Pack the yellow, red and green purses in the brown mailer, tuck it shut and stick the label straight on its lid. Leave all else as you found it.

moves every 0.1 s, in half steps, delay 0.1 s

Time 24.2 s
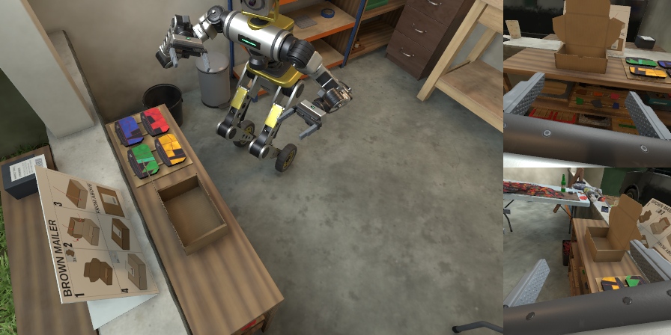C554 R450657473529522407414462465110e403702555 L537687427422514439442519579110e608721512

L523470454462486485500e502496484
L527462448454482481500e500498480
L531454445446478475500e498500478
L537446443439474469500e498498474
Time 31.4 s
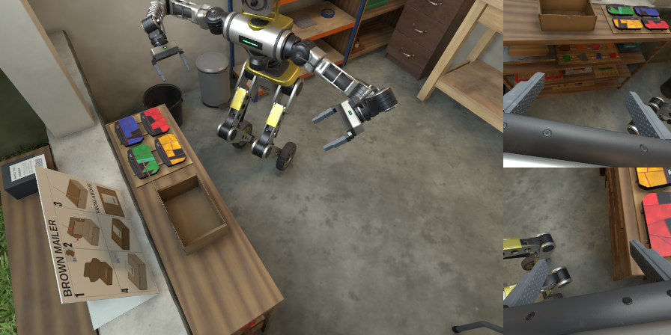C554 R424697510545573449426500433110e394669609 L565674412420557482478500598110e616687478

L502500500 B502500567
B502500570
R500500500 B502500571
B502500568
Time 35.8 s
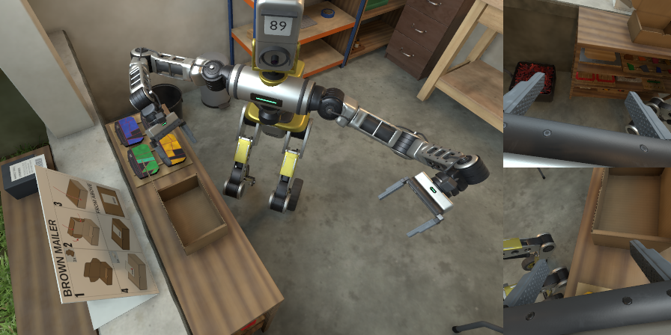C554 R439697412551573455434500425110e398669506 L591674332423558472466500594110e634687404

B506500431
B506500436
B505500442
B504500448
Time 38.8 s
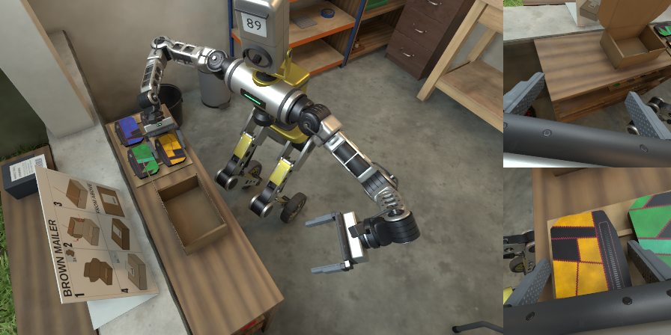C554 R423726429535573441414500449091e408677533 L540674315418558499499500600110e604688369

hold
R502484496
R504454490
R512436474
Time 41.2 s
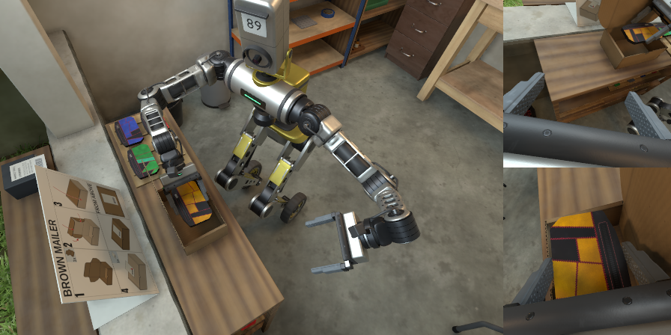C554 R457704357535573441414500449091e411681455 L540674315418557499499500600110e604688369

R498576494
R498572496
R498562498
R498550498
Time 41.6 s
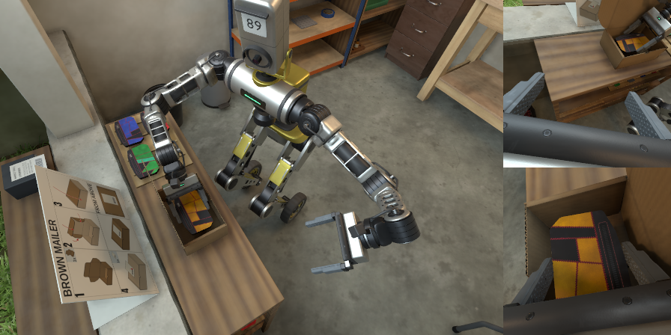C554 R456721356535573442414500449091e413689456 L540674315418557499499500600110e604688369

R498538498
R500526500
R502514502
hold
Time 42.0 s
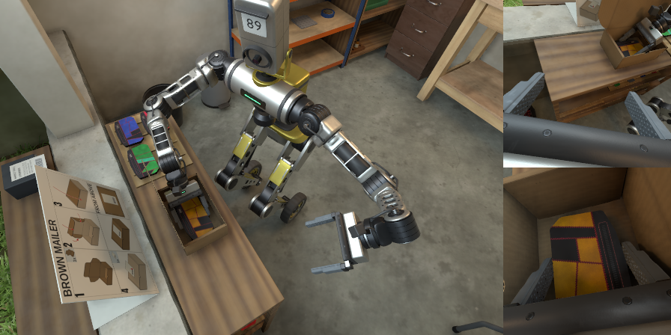C554 R456728356535573441414500449091e413692457 L540674315418558499499500600110e604688369

hold
hold
R498500500500498500513
hold
R500500500500500500500
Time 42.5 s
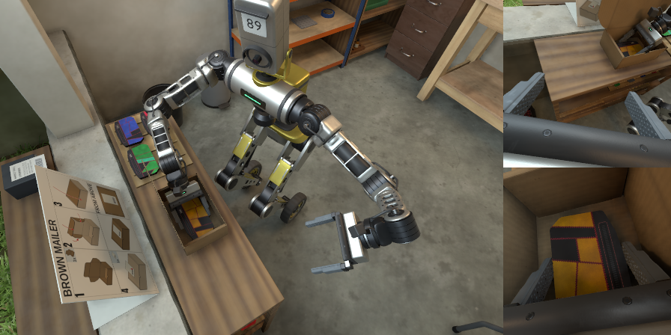C554 R456728356535573442414500448104e413692457 L540674315418558499499500600110e604688369

hold
R498480502
R494446508
R488424522
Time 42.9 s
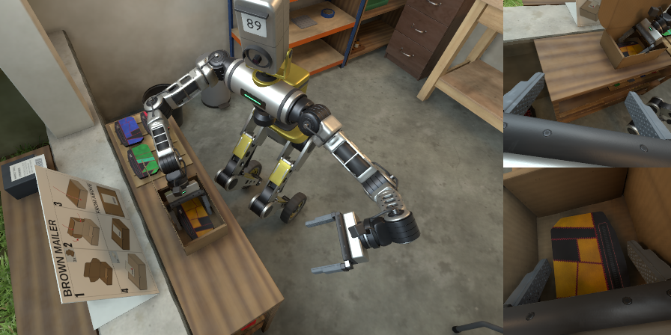C554 R456725357535573442414500448104e412690457 L540674315418558499499500600110e604688369

R479420542e469458533
R471426557e465460545
R467436565
R465454573
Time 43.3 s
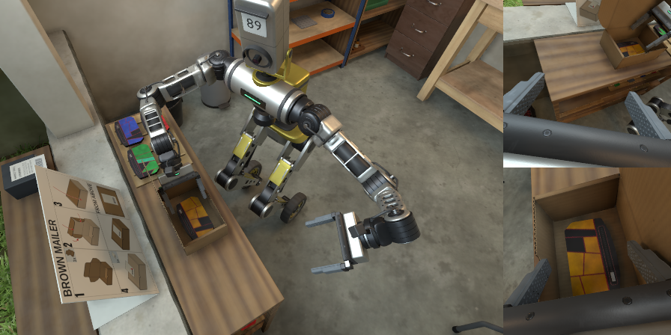C554 R451708367535573441414500449104e405682467 L540674315418557499499500600110e604688369

R461472581498500498500
R460490589
R458502593498500498500
R456506595496498496500
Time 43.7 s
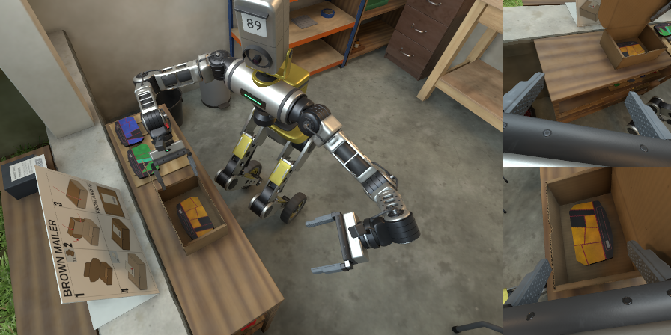C554 R442703385535572440414499449104e399682487 L540674315418557499499500600110e604688369

R456508597
R456508595498500498500
R454506593
R452506593
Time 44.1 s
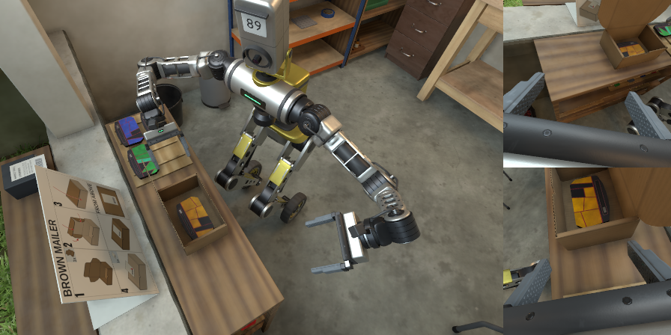C554 R433704406536570438414500449104e400681513 L540674315418557499499500600110e604688369

R450506593
R448506593
R448506591
R448506591
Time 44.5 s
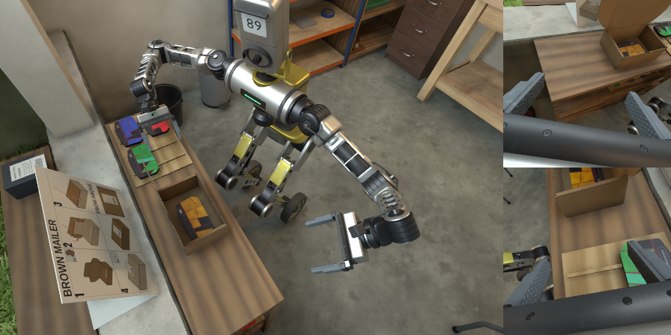C554 R422705427537570438414500449104e409674535 L540674315418557499499500600110e604688369

R448506593
R448506593
R450506591
R450506591e545474543
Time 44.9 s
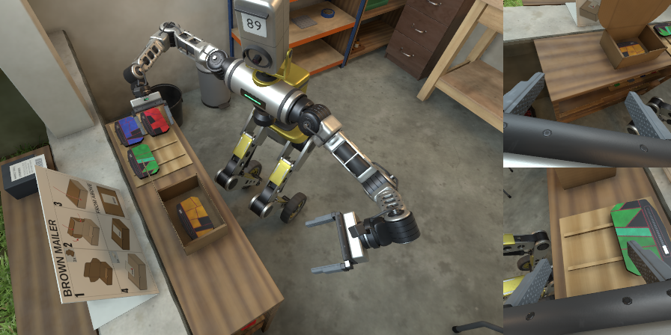C554 R411706448537570438414500449104e420664549 L540674315418557499499500600110e604688369

R450506591
R448504591
R448506591
R461504571
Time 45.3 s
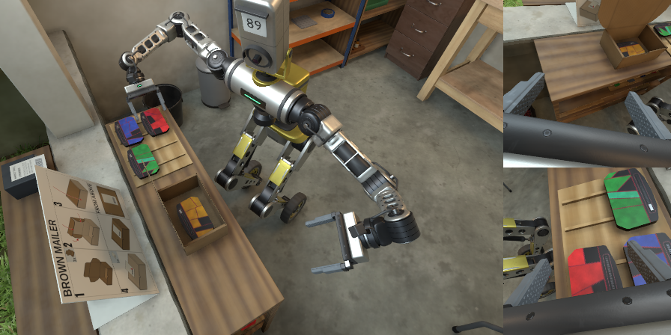C554 R400707468537569438414500449104e428660556 L540674315418557499499500600110e604688369

R483502532
hold
hold
hold
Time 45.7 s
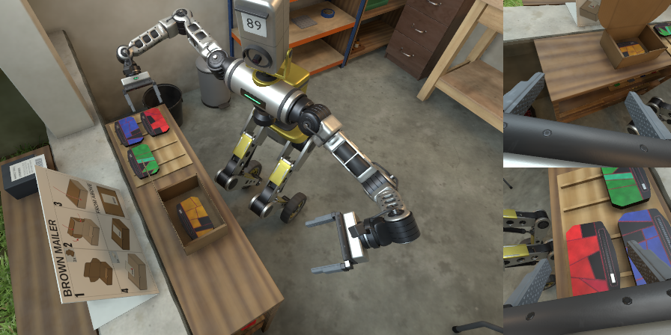C554 R396707475537570438414500449104e429659556 L540674315418557499499500600110e604688369

hold
R510532484
R519562470
R517566470
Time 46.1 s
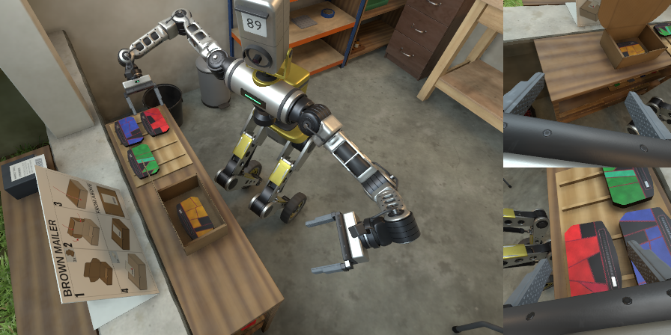C554 R398714471537570439414500449104e427660555 L540674315418558499499500600110e604688369

R514556478
R508546486
R504536494
R500518498
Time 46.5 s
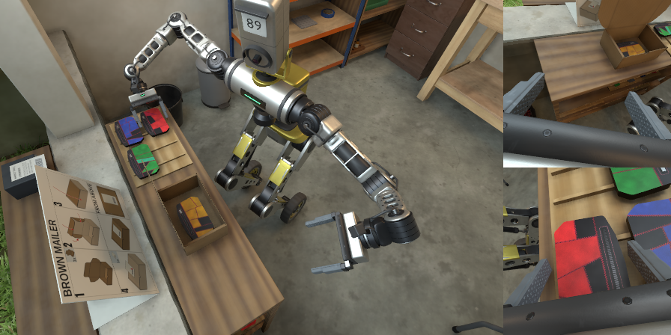C554 R400725468537570438414500449104e424662553 L540674315418558499499500600110e604688369

R500506500
hold
hold
R500498500500500500474
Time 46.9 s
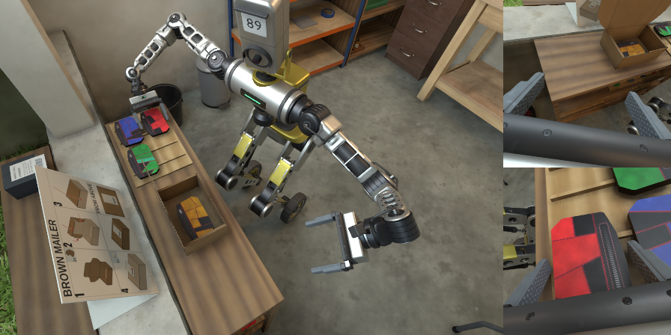C554 R400725468537570438414500449104e424662553 L540674315418558499499500600110e604688369

hold
hold
hold
R500496500
R504472496
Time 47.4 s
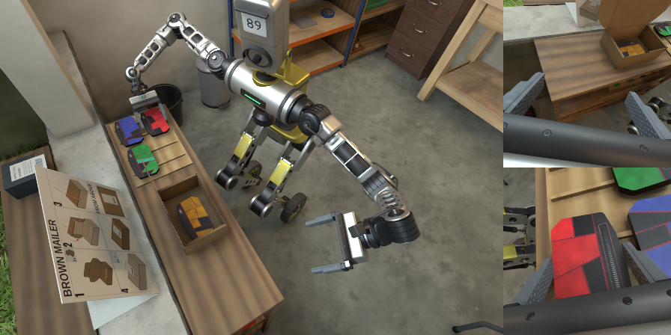C554 R400725468537570438414500449091e424662553 L540674315418558499499500600110e604688369

R510450486
R521452460
R533464435
R543474421
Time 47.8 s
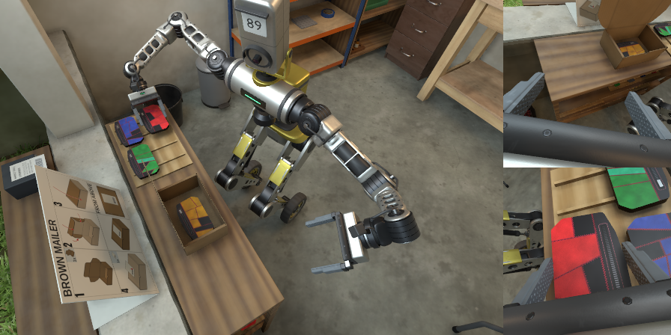C554 R403716462537570439414500449091e423662552 L540674315418558499499500600110e604688369

R547478415
R548480411
R548480411
R548478413
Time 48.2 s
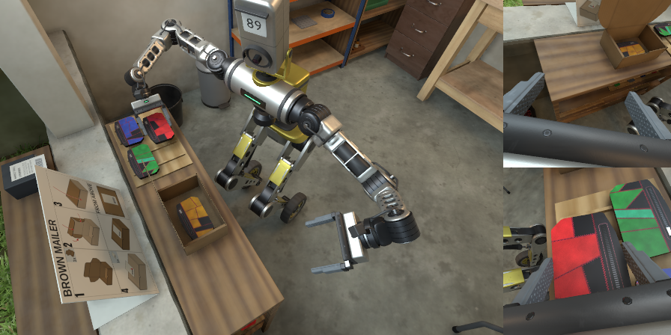C554 R414712443537570439414500448091e414669543 L540674315418558499499500600110e604688369

R548478411
R548480411e455532421
R546480413e460530413
R546480413e464524407
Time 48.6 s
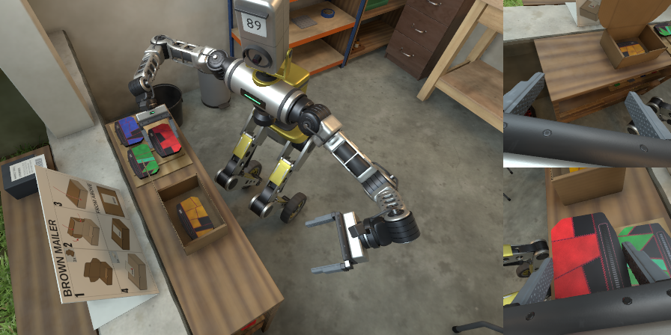C554 R424707423537570439414500448091e404677526 L540674315418558499499500600110e604687369

R548486411e470522403
R546490409e478516398
R546494411
R546498411
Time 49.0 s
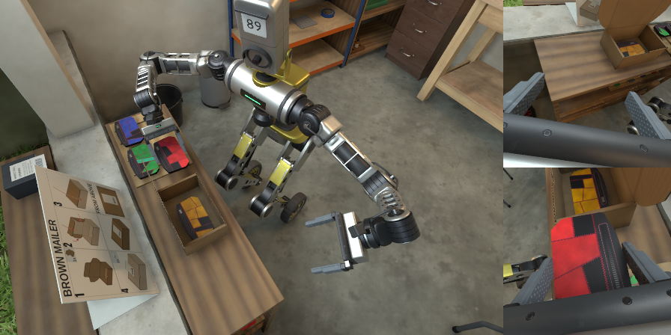C554 R434704403537570439414500448091e399681502 L540674315418558499499500600110e604687369

R544498409
R544498409
R544498409
R544500409
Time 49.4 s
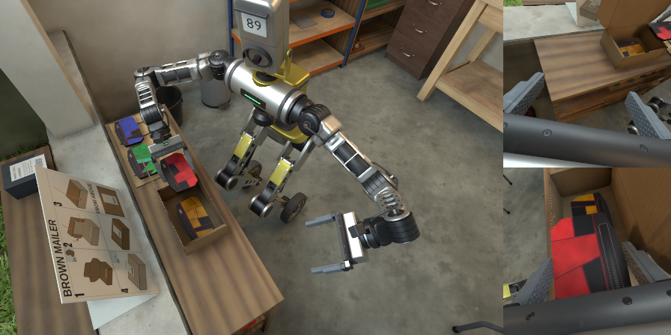C554 R444704382537570439414500448091e401682479 L540674315418558499499500600110e604688369

R544500409
R544502409
R541500415
R525500448
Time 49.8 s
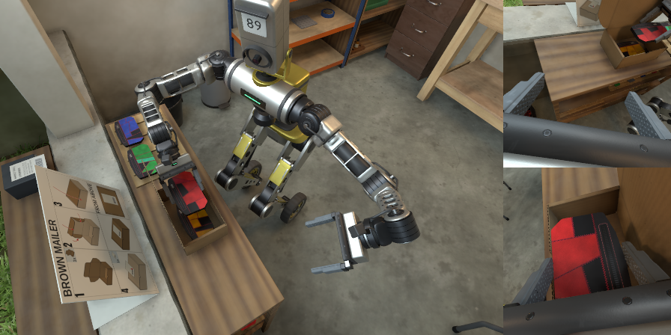C554 R454704362537570439414500448091e409681459 L540674315418558499499500600110e604688369

hold
hold
hold
hold
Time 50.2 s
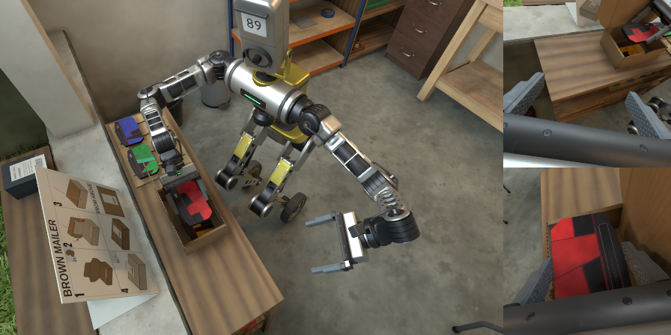C554 R456704358537570438414500449091e410681457 L540674315418558499499500600110e604688369

hold
R498538496
R498576494
R498586494
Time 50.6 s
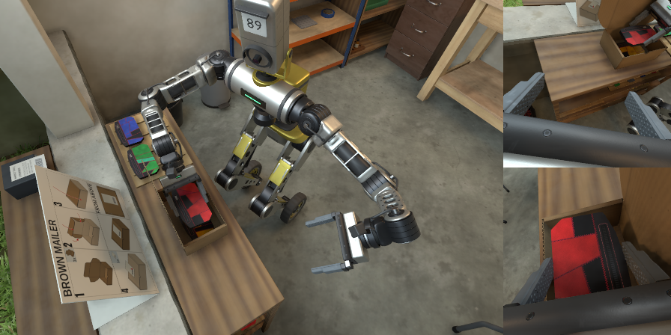C554 R456712357537570439414500449091e411685457 L540674315418558499499500600110e604688369

R500572496
R500554496
R498538498
R500520500
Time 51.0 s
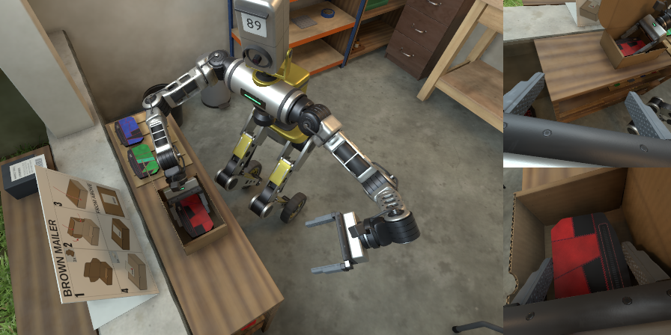C554 R456725356537570439414500449091e412692458 L540674315418558499499500600110e604688369

R500506502
hold
hold
R500498500500500500513
hold
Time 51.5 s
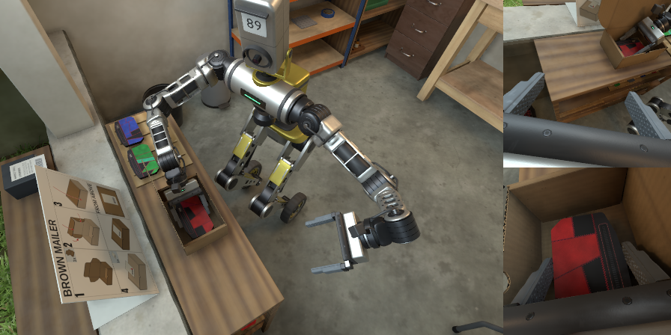C554 R456726356537570439414500449092e412692458 L540674315418558499499500600110e604688369

R500500500
hold
R500496500
R496468506
R492436514
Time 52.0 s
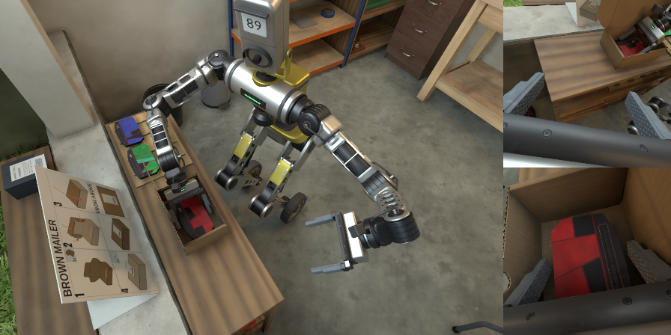C554 R456724357537570439414500449104e412691459 L540674315418558499499500600110e604688369

R485426530
R475432546
R467440559
R465452567498500498500e467476563
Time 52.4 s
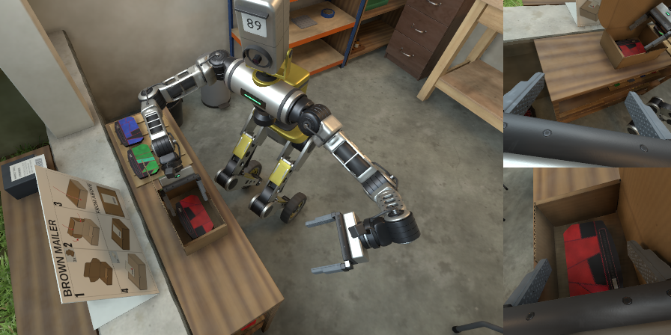C554 R452709365537570438414500449104e406684466 L540674315418557499499500600110e604688369

R459468573
R453484577498498498500
R451498579498498496500
R449504581496500496500
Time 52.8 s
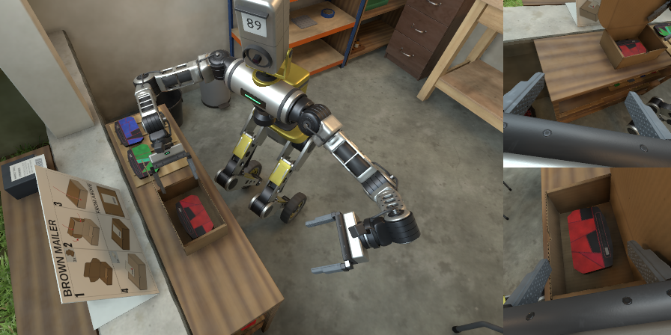C554 R442703381538568437414500449104e400683485 L540674315418557499499500600110e604688369

R449508583496500498500
R447506581496500498500
R441506575
R435508567498498498500
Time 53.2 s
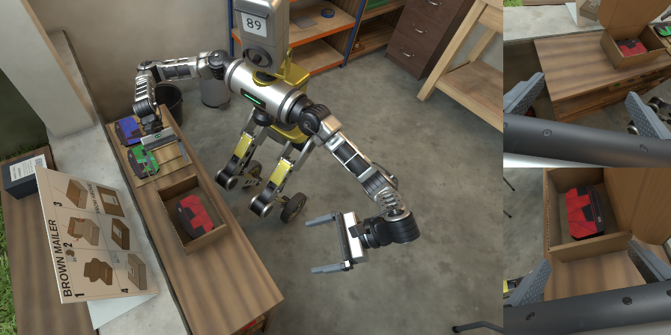C554 R431704399538565434414499449104e400683507 L540674315418557499499500600110e604688369

R425510557
R417510547
R415508544
R413510542
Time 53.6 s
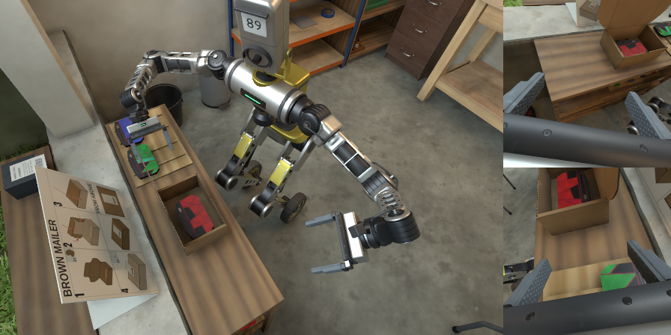C554 R414705412540564434414500448104e402682519 L540674315418557499499500600110e604688369

R411510542
R419508537
R450506523
R484502508
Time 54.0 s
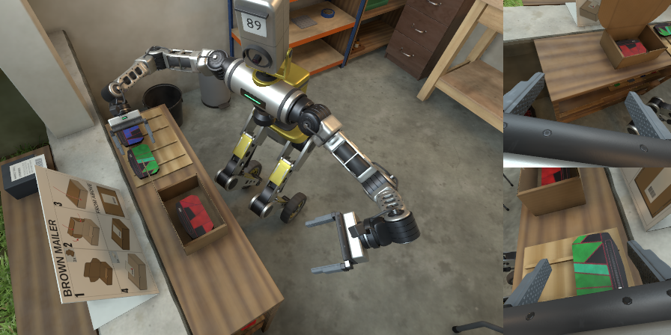C554 R396707420540564434414500448104e403681522 L540674315418557499499500600110e604688369

hold
hold
R508532486e498504492
R516562474e498514486
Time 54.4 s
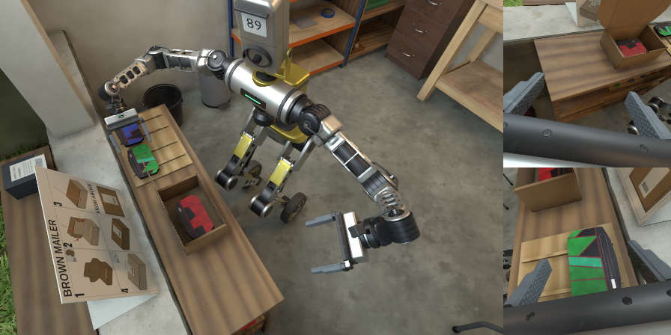C554 R396708421539564434414500448104e403681522 L540674315418557499499500600110e604688369

R518568474
R512556480
R506544488
R502534496
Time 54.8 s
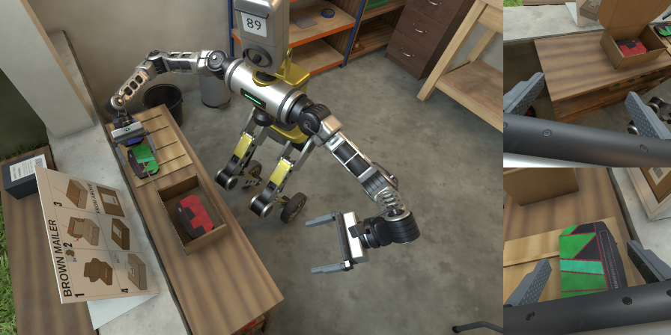C554 R399721415540564434415500448104e403686519 L540674315418558499499500600110e604688369

R502520500
hold
hold
hold
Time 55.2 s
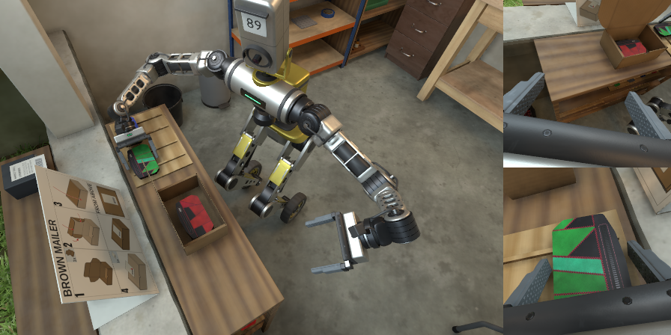C554 R399725415539564434414500448104e403687518 L540674315418558499499500600110e604688369

R500500500500502500474 L500500500500500500474
hold
R500500500
hold
R502494500 L490500500500502498500
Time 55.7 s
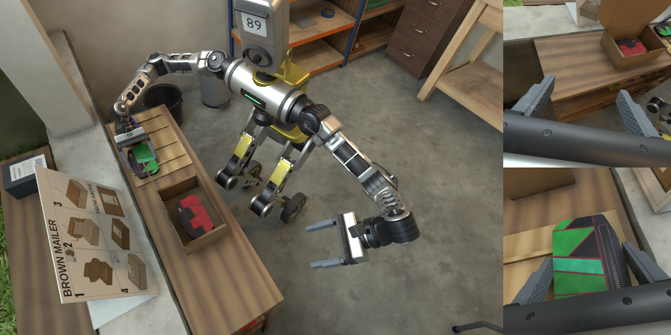C554 R399725415539564434414500449091e403686519 L540674315418558499499500600084e604688369

R502482498 L474502500498506496500
R502474498 L464502501498508496500e510458498
R504472498 L462502501498510496500e512444498
R506470498 L464504503498510494500e502458494
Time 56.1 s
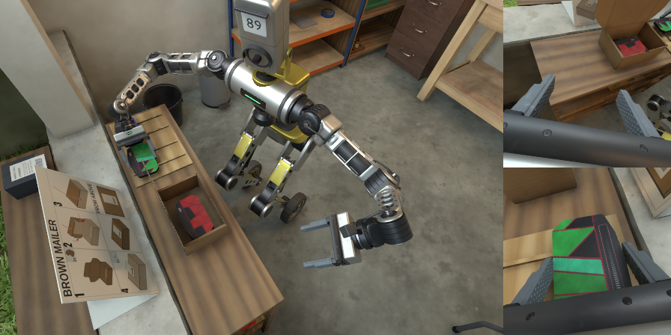C554 R400721415539564434414500449091e403685519 L534675315420560502504501600084e605679368

R514472496 L464504501500508494500e480490480
R526474496 L458504499500508494500e457518467
R536474497 L452504499498510494500e445528463
R538474497 L452502503498512494500e447520467
